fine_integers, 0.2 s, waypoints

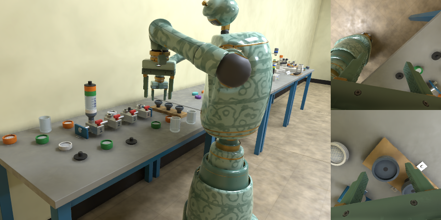R 442 -419 80, 0 0 -100, -90 -43 0, 74. L 319 397 318, 0 0 -100, 100 3 0, 74. Base. Camera 181 1270 542, 12 -95 -30, -99 -14 5
44189,-41861,8038,26543,-16801,-64,7391,31912,39678,31758,-21915,-22489,29,7385,0,0,0

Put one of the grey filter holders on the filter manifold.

44180,-41726,6294,26539,-16820,-46,7391,31924,39689,31748,-21915,-22489,34,7385,2,3,-1
